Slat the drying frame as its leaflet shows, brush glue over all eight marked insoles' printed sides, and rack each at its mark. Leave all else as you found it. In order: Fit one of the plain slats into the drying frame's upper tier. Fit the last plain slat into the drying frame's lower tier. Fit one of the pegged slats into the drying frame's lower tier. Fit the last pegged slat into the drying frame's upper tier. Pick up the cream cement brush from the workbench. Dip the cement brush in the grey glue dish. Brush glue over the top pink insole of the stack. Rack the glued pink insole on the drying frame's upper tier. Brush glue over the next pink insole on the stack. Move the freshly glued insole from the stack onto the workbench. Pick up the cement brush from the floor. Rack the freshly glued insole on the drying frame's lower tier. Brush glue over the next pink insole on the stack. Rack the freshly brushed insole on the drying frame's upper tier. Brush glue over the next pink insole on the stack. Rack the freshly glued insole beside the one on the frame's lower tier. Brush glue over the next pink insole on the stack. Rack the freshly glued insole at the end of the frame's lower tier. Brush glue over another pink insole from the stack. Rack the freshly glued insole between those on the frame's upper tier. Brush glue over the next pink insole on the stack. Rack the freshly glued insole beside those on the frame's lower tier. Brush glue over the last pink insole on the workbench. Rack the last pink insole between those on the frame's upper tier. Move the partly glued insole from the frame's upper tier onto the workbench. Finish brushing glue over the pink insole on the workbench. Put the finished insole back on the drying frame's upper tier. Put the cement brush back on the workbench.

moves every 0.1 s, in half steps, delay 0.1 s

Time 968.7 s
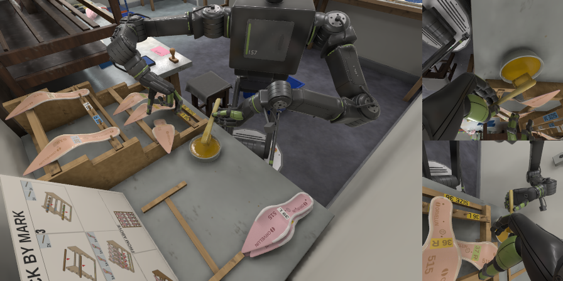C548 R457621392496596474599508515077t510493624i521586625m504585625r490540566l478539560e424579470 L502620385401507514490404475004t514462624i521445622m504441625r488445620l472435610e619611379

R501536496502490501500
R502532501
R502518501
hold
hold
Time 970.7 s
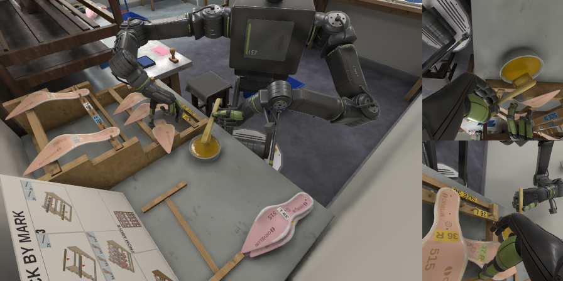C548 R457628392497597474598508519077t510493624i521586625m504585625r490540566l478539560e424581468 L502620385401507514490404475004t514462624i521445622m504441625r488445620l472435610e619611379

hold
hold
hold
hold
hold
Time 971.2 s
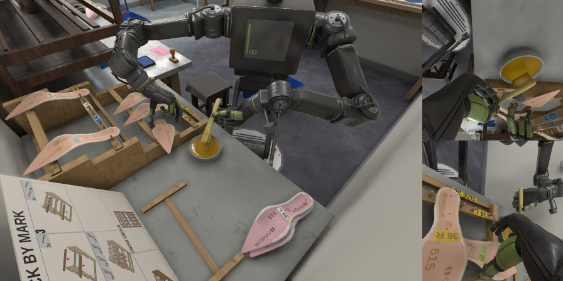C548 R457628392497597474598508519077t510493624i521586625m504585625r490540566l478539560e424581468 L502620385401507514490404475004t514462624i521445622m504441625r488445620l472435610e619611379

hold
hold
hold
hold
hold
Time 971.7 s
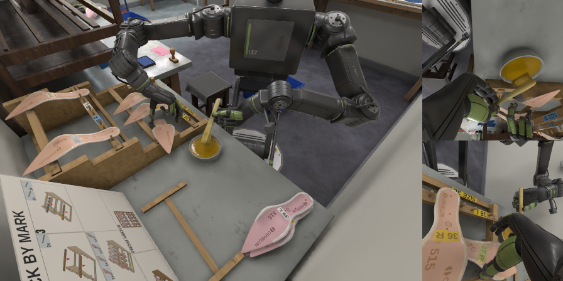C548 R457628392497597474598508519077t510493624i521586625m504585625r490540566l478539560e424581468 L502620385401507514490404475004t514462624i521445622m504441625r488445620l472435610e619611379

hold
hold
hold
hold
hold
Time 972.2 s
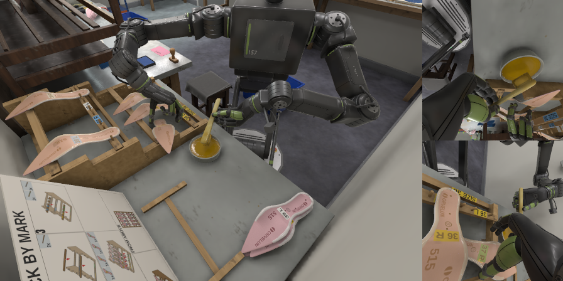C548 R457628392497597474598508519077t510493624i521586625m504585625r490540566l478539560e424581468 L502620385401507514490404475004t514462624i521445622m504441625r488445620l472435610e619611379

hold
hold
hold
hold
hold
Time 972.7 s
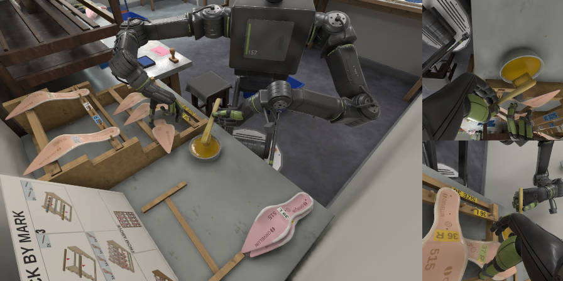C548 R457628392497597474598508519077t510493624i521586625m504585625r490540566l478539560e424581468 L502620385401507514490404475004t514462624i521445622m504441625r488445620l472435610e619611379

hold
hold
hold
hold
R503498503
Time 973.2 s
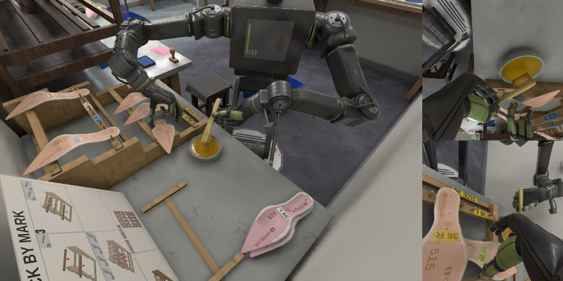C548 R457628392497597474598508519077t510493624i521586625m504585625r490540566l478539560e424581468 L502620385401507514490404475004t514462624i521445622m504441625r488445620l472435610e619611379

R502502504
R500506506
R500508506
R500508506
R502508504
